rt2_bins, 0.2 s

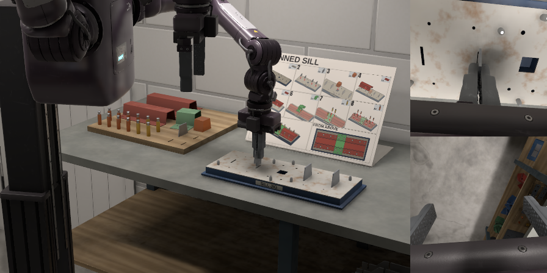R 350 -272 429, 0 0 -100, 0 100 0, 110. L 419 290 69, 0 0 -100, 92 -39 0, 2. Base. Camera 593 -1474 746, -17 93 -33, 98 18 -1

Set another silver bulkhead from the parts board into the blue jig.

0 128 128 128 128 128 128 0 128 128 124 128 128 128 255 128 128 128
